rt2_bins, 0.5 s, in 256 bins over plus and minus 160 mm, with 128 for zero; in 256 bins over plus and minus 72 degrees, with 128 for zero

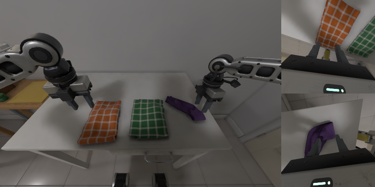R 406 -297 223, -16 -3 -99, -98 -7 16, 48. L 347 223 303, 0 0 -100, 16 -99 0, 49. Base. Head 0 45. Camera 121 0 594, 71 0 -71, 0 -100 0

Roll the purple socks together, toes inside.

0 101 126 112 133 80 126 144 128 128 128 128 128 128 141 128 128 128 128 128
